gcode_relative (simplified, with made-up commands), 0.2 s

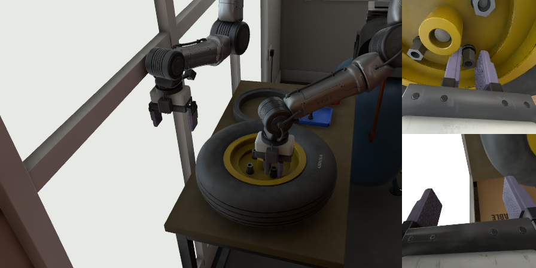R 420 -315 252, 0 0 -100, 0 100 0, 94. L 392 -50 113, 0 0 -100, -1 100 0, 24. Camera 1198 94 837, -74 -32 -59, -33 94 -10

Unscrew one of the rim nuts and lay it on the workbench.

T2 G91 G1 X-0.7 Y-0.1 Z0.3 A0.1 B-0.1 C-25.8 S23.7
